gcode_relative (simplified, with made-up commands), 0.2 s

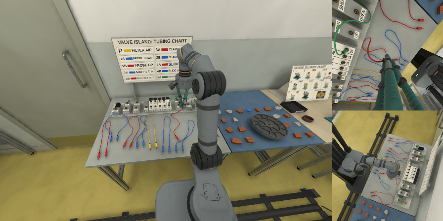R 536 9 166, -12 -3 -99, -32 -95 7, 14. Base. Head -5 44. Camera 22 162 632, 72 -6 -69, -9 -100 0

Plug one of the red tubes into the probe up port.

G91 G1 X21.4 Y-1.4 Z5.3 A1.6 B-7.6 C-1.8 S0.5
